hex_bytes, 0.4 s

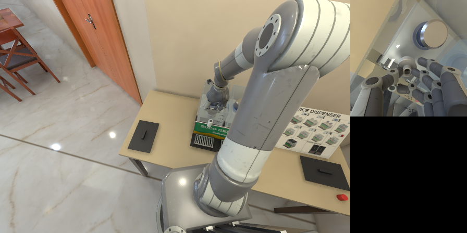R 226 669 516, 6 100 3, 94 -6 33, 18, tips 0 -25 177, 30 31 178, 0 16 178, -30 -16 152. Base. Camera 921, 0 82 57, 100 0 0

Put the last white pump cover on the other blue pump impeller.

8007F7863800800800FA4800800800800800800800800800800800800800800800
